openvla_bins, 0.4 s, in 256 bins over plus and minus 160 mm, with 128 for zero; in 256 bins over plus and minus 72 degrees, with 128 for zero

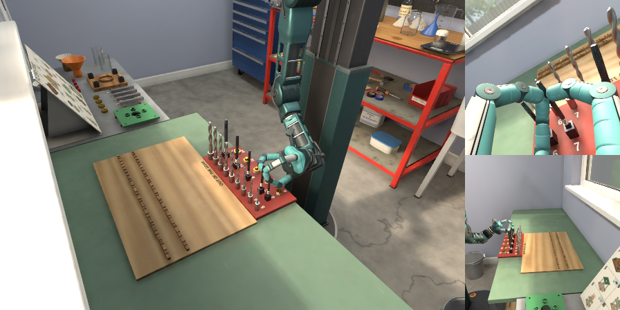R 87 49 866, -87 26 -42, -28 44 86, 3, tips 0 -7 137, 13 7 137, -7 4 137. Base. Camera 657, 1 -80 -60

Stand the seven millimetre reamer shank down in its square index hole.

128 130 129 128 128 128 0 128 124 128 131 130 129 123 130 129 128 128 128
